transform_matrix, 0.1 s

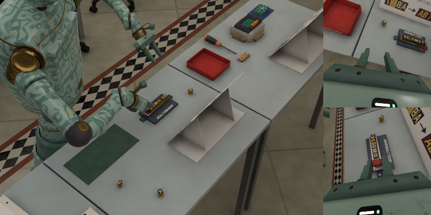R 448 -6 87, 36 61 -70, 86 -50 1, 27. L 432 283 108, 64 -30 -71, -42 -91 0, 43. Base. Camera 772 -1331 1474, -13 68 -72, 98 18 -1
right matrix: 0.346 0.864 0.365 0.448 0.613 -0.503 0.610 -0.006 0.710 0.013 -0.704 0.087; gripper: 0.027
left matrix: 0.641 -0.419 0.643 0.432 -0.294 -0.908 -0.299 0.283 0.709 0.003 -0.705 0.108; gripper: 0.043
base: 0.000 0.000 0.000

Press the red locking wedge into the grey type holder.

right matrix: 0.339 0.871 0.356 0.444 0.618 -0.491 0.614 0.000 0.709 0.012 -0.705 0.076; gripper: 0.000
